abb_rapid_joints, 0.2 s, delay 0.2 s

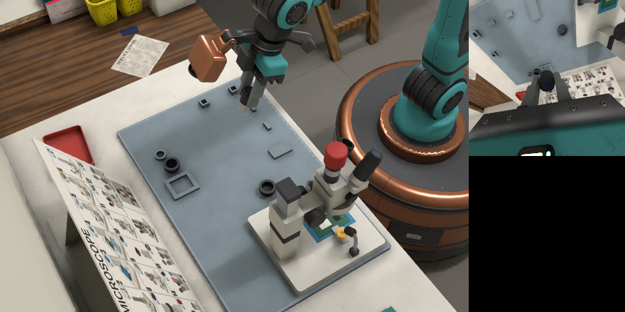R joints -4 -1 95 -2 69 10, 711 35 248, 30 -1 -95, 11 99 2, 29. Camera 1164 743 1183, -30 -51 -80, -85 53 -2
MoveAbsJ [-3.6,-1.3,95.1,-1.6,68.7,10.2], vmax, fine, tool0;
g_MoveTo 28.6;

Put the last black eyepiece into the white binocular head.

MoveAbsJ [-11.5,-8.0,99.3,-5.2,66.5,16.6], vmax, fine, tool0;
g_MoveTo 0.0;
